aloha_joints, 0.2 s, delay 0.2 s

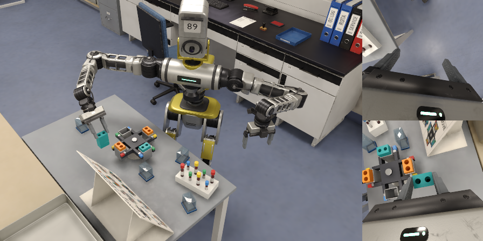R joints 86 91 -88 109 -65 60 -47, 413 -349 159, 34 50 -80, 83 -55 0, 48. L joints -6 82 20 128 -87 107 -116, 299 370 173, 0 0 -100, -46 89 0, 110. Torso joints 382. Base. Camera 1426 289 1202, -74 -18 -64, -25 97 2
[-0.096, 1.428, 0.355, 2.231, -1.524, 1.860, -2.028, 1.00, 1.495, 1.596, -1.533, 1.899, -1.128, 1.049, -0.812, 0.44, 0.382, 0.000, 0.000, 0.000]

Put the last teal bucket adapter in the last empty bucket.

[-0.099, 1.429, 0.357, 2.231, -1.524, 1.859, -2.028, 1.00, 1.596, 1.861, -1.555, 2.283, -1.164, 1.070, -0.670, 0.38, 0.382, 0.000, 0.000, 0.000]
